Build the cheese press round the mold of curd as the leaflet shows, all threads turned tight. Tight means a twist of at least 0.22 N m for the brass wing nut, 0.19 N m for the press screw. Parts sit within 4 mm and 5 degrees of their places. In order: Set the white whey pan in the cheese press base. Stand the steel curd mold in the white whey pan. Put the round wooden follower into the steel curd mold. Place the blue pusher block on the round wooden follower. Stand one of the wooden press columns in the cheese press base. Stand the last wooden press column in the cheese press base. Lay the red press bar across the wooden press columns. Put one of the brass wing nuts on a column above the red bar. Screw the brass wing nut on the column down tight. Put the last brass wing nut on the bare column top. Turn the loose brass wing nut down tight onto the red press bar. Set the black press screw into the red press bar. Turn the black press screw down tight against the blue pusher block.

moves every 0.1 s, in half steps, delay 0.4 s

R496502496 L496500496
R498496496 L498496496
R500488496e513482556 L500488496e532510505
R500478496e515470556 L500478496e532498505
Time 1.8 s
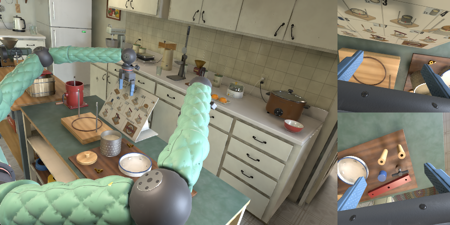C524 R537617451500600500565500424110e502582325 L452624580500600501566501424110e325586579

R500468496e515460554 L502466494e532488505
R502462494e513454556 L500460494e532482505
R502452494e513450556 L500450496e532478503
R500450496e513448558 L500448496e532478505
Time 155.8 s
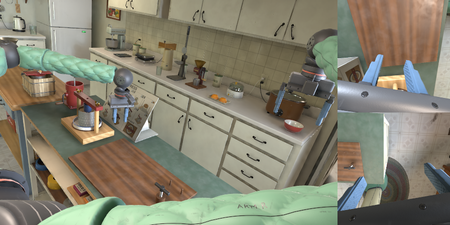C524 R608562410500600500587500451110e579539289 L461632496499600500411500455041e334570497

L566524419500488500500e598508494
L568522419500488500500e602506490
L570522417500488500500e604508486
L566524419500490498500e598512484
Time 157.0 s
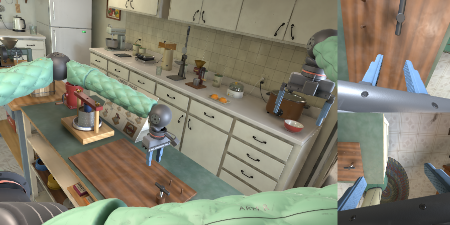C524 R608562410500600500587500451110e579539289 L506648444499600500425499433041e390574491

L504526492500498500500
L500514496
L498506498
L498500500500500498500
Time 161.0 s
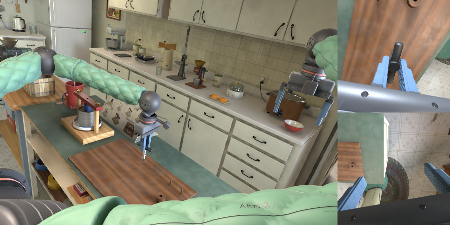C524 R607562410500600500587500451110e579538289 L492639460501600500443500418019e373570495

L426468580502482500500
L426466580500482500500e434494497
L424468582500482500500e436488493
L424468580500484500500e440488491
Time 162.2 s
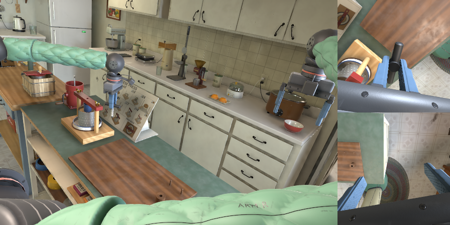C524 R607562410500600500587500451110e579539289 L445619513500600499478500403019e321565494

L424474582502484502500e478498492
L424478582502486500500e484498494
L424482580500486500500e486500494
L428490575500488500500e494502498
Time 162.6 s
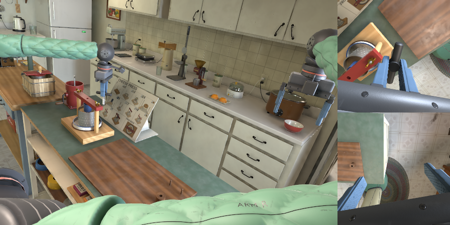C524 R607562410500600500587500451110e579538289 L430612530500600500489500401019e310564491

L431498571502490500500e500504502
L443510559502492500500e504508504
L453518547500492500500e506510504
L465528535500494500500e510512506
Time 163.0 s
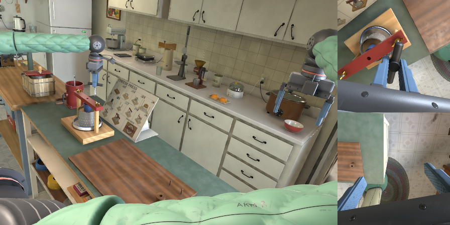C524 R607562410500600500587500451110e579539289 L414607547500600499500499400019e302564489

L475534527
L486532512502498500500
L492526504
L496514500500498500500
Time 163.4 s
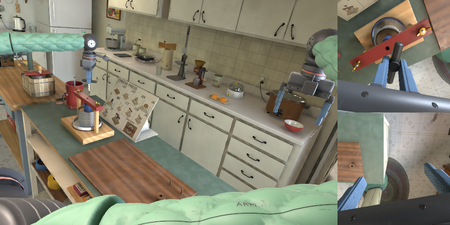C524 R607562410500600500587500451110e579539289 L403610560500600500506500400019e298565488

L498504498
hold
hold
hold
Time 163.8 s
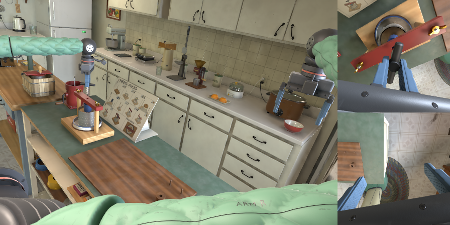C524 R607562410500600500587500451110e579539289 L401616563500600500508500400019e297568488

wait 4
L498502496
L496506496
L496510498
L496512498
L496512498
L498510498500506500500
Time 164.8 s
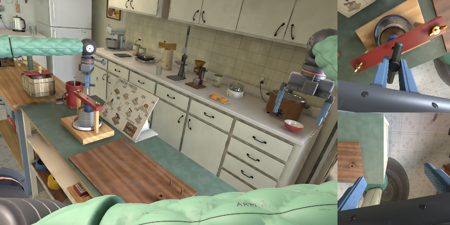C524 R607562410500600500587500451110e579539289 L401616563500600500508500400019e297568488

L498508498500520500500
L498508498500530500500
L498508498500536500500e516500506
L498506498500536500500e516498506
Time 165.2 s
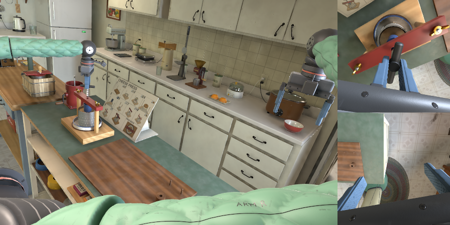C524 R607562410500600500587500451110e579539289 L400619563500600500508500400019e297569488

L498504498502534500500
L496508498500528500500
L496510498500514500500
L498512500
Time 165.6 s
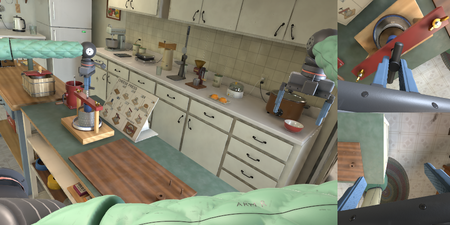C524 R607562410500600500587500451110e579539289 L401621563500600500489500401019e297570488

L498512500
L498510498
L498500498
hold
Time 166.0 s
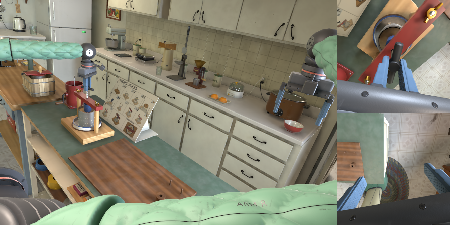C524 R607562410500600500587500451110e579539289 L400622562500600500470500405019e297571488

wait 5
L498500498500520500500
L498502498500550500500
L498502498500570500500
L498504498500576500500
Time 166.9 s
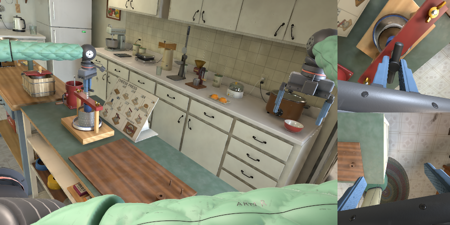C524 R607562410500600500587500451110e579539289 L400624563500600500470500405019e297572488

L498504498500578500500
L498502498500578500500
L500502498500576500500
L500502498500576500500
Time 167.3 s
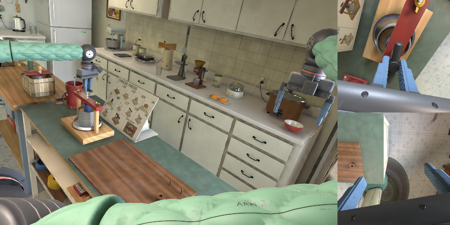C524 R607562410500600500587500451110e579539289 L400624563500600500437500422019e297573488

L500504498500572500500
L498504498500550500500
hold
hold
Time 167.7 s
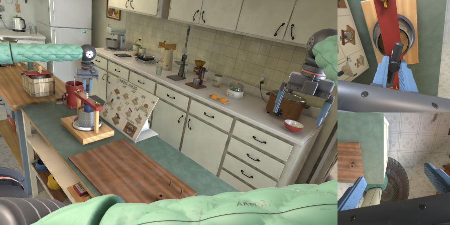C524 R607562410500600500587500451110e579539289 L401624563500600500405500468019e297575488

L498502498500500500500
hold
L498504498500500500540e516494506
L498504498500500500540e516494506
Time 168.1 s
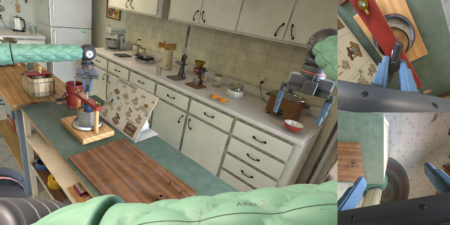C524 R607562410500600500587500451110e579538289 L401624563500600500400500497019e297576488

L498504498500500500540e516496506
L498500498500500500531
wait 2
L500500502
L512500518
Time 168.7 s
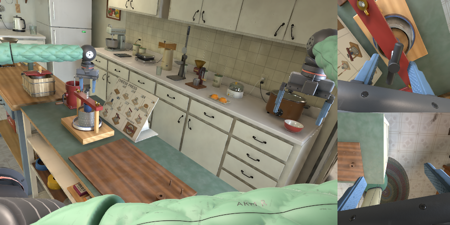C524 R607562410500600500587500451110e579538289 L401624563500600500400500497063e297576488

L529502537500498500500
L545504543500490500500
L553502537500482500500
L554502515500478500500e570494519
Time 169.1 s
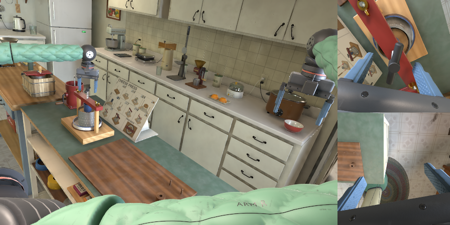C524 R607562410500600500587500451110e579539289 L401624563500600500400500497076e297575489

L552500489500476500500e558492515
L539500467502474500500
L521500452502474498500
L495502448500476498500
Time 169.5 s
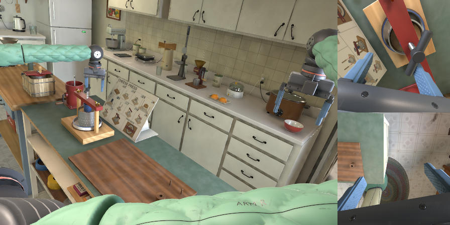C524 R607562410500600500587500451110e579538289 L409624571500600500400500490076e309576493

L473502451500476500500
L451504469500476500500
L436504489498476500500e464498487
L436504519498476500500
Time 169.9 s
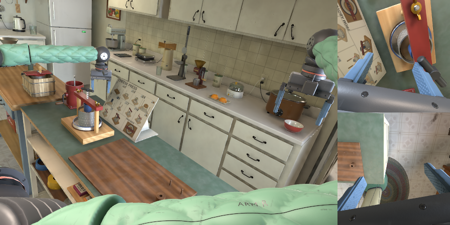C524 R607562410500600500587500451110e579539289 L418624566500600500404500472076e312575494

L447502543500476500500
L461502561500476500500
L475504569500476500500
L503504562500476500500
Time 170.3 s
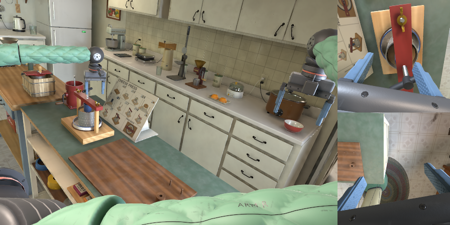C524 R607562410500600500587500451110e579539289 L410625559500600500410500456075e302575490

L529502549500476500500e579494524
L547500525502476500500e579492524
L552500497502476500500e558494515
L547500473502476500500
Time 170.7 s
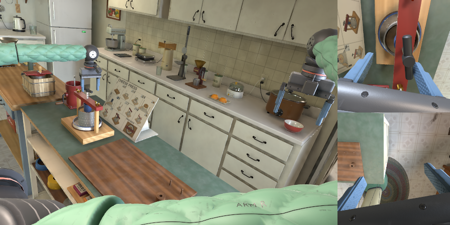C524 R607562410500600500587500451110e579539289 L402625571500600500420500440076e303576491

L533500459500476500500
L509500450500476500500
L483502444500476500500
L453504457500476500500
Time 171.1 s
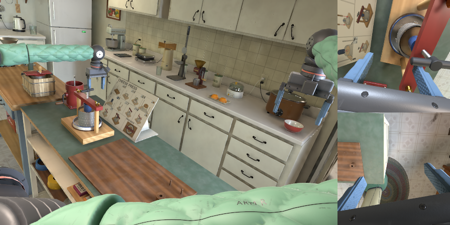C524 R607562410500600500587500451110e579538289 L410626577500600500432500427076e313575494

L435504475500474498500e458502487
L428504499498474498500e468498489
L432502521498476500500
L447502541500478500500
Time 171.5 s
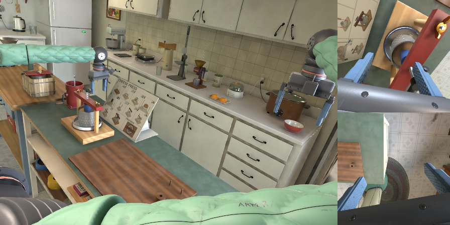C524 R608562410500600500587500451110e579539289 L413625568500600500445500416075e309575493

L465504557500478500500
L491504560500476500500
L515502556500476502500
L535502535500476502500e577492524
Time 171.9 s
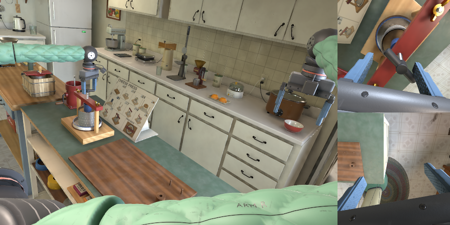C524 R607562410500600500587500451110e579539289 L400626567500600500462500408076e299575489

L548502509502476500500
L550500483502476500500
L541500467500476500500
L521500450500476500500
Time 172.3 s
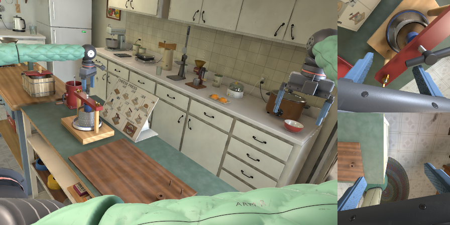C524 R607562410500600500587500451110e579539289 L398626579500600499478499402076e305576491

L497500438500474498500
L465502447500476498500e460500487
L441502461500476500500e458494485
L428504479500476500500
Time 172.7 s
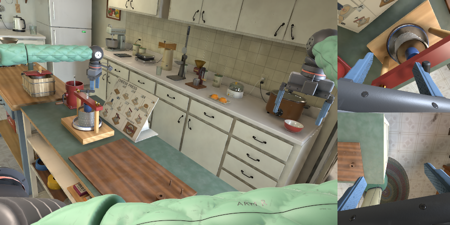C524 R607562410500600500587500451110e579539289 L407627577500600500496499400076e311575493

L426504494498476500500
L436504519498476500500
L451504543500476500500
L479504554500476500500
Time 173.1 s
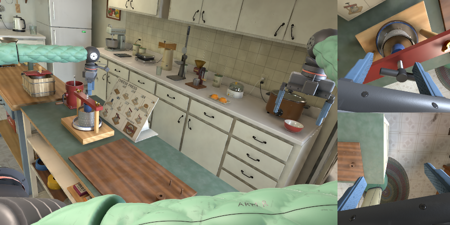C524 R607562410500600500587500451110e579539289 L403627567500600500514500401076e300574490

L505504552500478500500
L513502532500486500500e552492521
hold
L498498498502498500500
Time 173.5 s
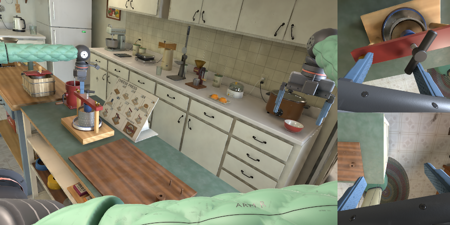C524 R607561410500600500587500451110e579539289 L390627570500600500532500405076e293576487

hold
hold
L520500508500490500500
L542500515500482500500
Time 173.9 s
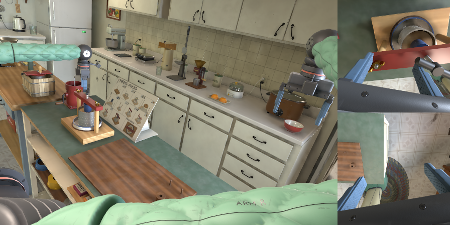C524 R607562411500600500587500451110e579539289 L391627578500600499542499409076e298575489

L554502499500478500500
L547502473500476500500
L529500447500474500500
L507500434500474500500
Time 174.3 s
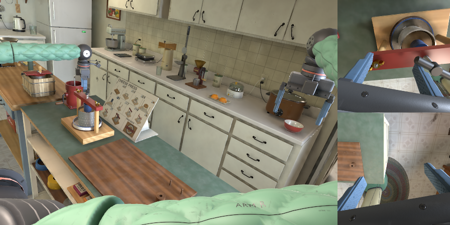C524 R607561410500600500587500451110e579539289 L392627578500600500545500411076e300575490

L477500432500474500500e466496487
L455502443500476500500e458494483
L439502461500476500500
L434504481498478498500
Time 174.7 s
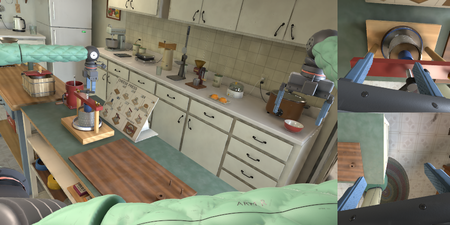C524 R608562411500600500587500451110e579539289 L402627574500600500559500419075e304575491

L436504507498476498500
L449504531498476500500
L473502547500476502500
L501502550500476500500
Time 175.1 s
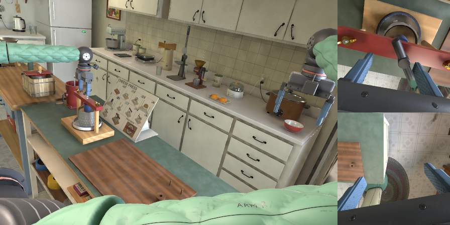C524 R607562410500600500587500451110e579539289 L394627563499600501573501432076e292574486

L525502544500476500500e565490529
L535502533500476500500
L548500509502476500500
L554500481502476500500
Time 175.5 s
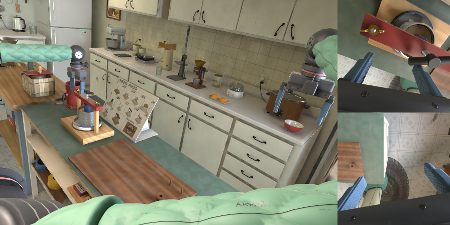C524 R607562410500600500587500451110e579539289 L384628568500600500584500446076e288576485

L541500453502476500500
L521502436500476500500
L499502428500476500500
L489502436500478500500e476496488
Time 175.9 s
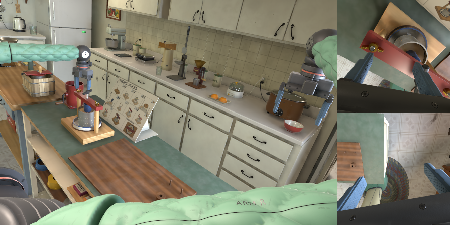C524 R607562410500600500587500451110e579539289 L391628575500600499592500462075e297575488

L506498476500486498500
L528496517
L528500523
L512502510
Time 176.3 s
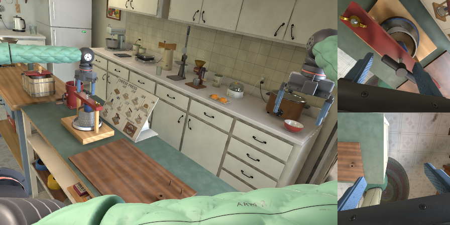C524 R607562410500600500587500451110e579539289 L397628563499600500598501479076e294575487

hold
L494498496500500500500
L494498496500500500460
L494500496500500500460
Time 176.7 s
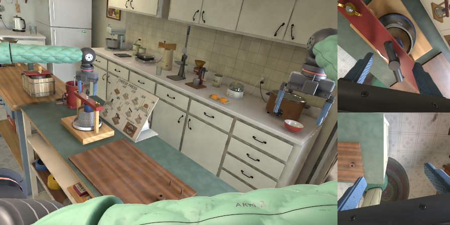C524 R607562410500600500587500451110e579538289 L401628562500600500599500485076e297574488

L494502498500508500460
L496502498500542500460
L498502498500578500464e518498508
L496502498500596500500
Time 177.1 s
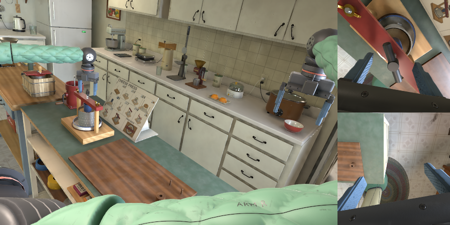C524 R607561410500600500587500451110e579539289 L401628562500600500599500485076e297574488

L496502498500600500500
L496502498500600500500e518502508
L496502498500600500500
L498502498500602500500
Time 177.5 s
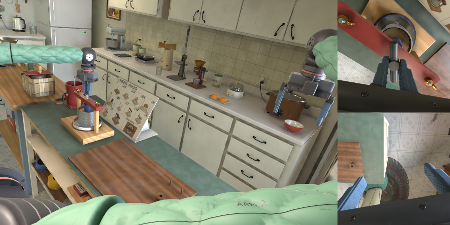C524 R607562410500600500587500451110e579538289 L400628562500600500591500458019e296574488

L498502496500600500500e520504510
L498502496500588500500
L498502496500578500500
L498502496500562500500
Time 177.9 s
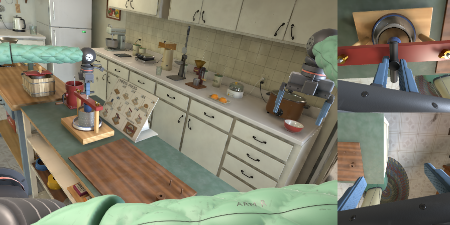C524 R607562410500600500587500451110e579539289 L400628563500600500539500408019e296575488

L498502496500550500500e518502508
L498502494500532500500
hold
hold
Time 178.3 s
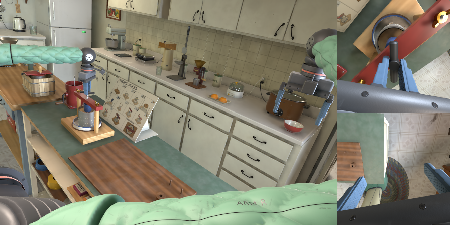C524 R607562410500600500587500451110e579538289 L400628563500600500474500403019e296576488

hold
L498500498500500500500
hold
hold
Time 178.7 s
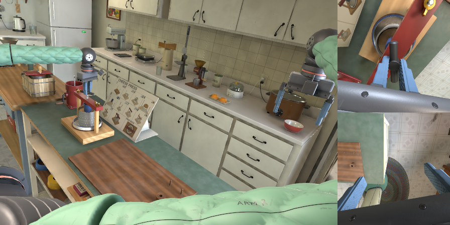C524 R607562410500600500587500451110e579538289 L400628563500600501453500412019e296576488

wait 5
L498502498500500500540
L498502498500500500540
L498502498500500500540
L498500498500500500524
hold
L498492498
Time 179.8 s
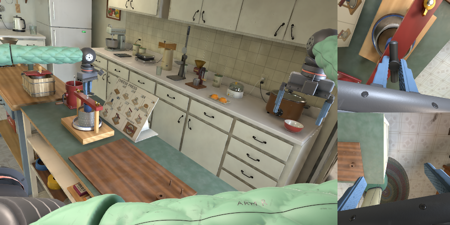C524 R607562410500600500587500451110e579538289 L400628563500600500453500412019e296576488

L496478496500502500500
L496458496
L496440496
L496428488
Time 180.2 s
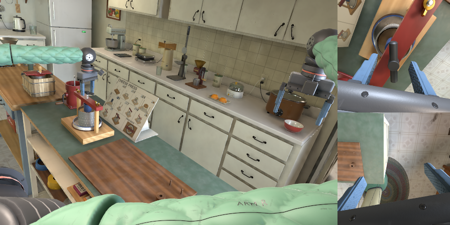C524 R607562410500600500587500451110e579538289 L400628563500600500453500412060e296576488

L493424474e506468498
L487434454
L483446432
L478462414
